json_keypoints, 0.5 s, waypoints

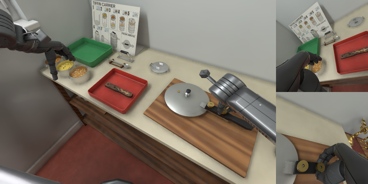R 506 -447 869, 0 0 -100, 60 -80 0, 18, tips 14 30 124, 25 62 125, 6 63 125, -10 42 56, -22 42 51. L 467 192 1051, 0 0 -100, -100 0 0, 96, tips 15 12 123, 21 -106 124, 4 -106 125, -13 -107 122, -28 -104 102. Base. Camera 118 -206 1368, 64 20 -75, 23 -97 -7
{"right": {"points": [505.3, -447.5, 988.6, 494.4, -432.0, 868.6, 517.0, -462.0, 868.5], "thumb": [14.2, 30.2, 123.8], "index": [24.5, 62.2, 125.2], "middle": [5.8, 63.2, 124.7], "ring": [-9.8, 42.0, 55.9], "little": [-21.8, 41.7, 50.7]}, "left": {"points": [467.0, 191.8, 1171.0, 408.7, 192.0, 1051.1, 524.7, 192.1, 1050.8], "thumb": [15.1, 12.0, 123.1], "index": [21.1, -105.7, 124.2], "middle": [4.0, -106.2, 125.3], "ring": [-12.5, -106.9, 121.6], "little": [-28.1, -104.4, 102.2]}, "base": [0.0, 0.0, 0.000]}

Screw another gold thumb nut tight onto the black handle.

{"right": {"points": [506.1, -446.9, 989.0, 510.8, -436.3, 869.0, 500.8, -456.7, 869.0], "thumb": [18.5, 50.3, 116.8], "index": [22.2, 50.8, 121.3], "middle": [5.3, 53.8, 120.9], "ring": [-9.9, 42.6, 55.8], "little": [-21.1, 41.0, 50.9]}, "left": {"points": [466.6, 192.4, 1171.2, 408.4, 192.5, 1051.2, 524.4, 192.6, 1051.1]}, "base": [0.1, -0.1, 0.000]}
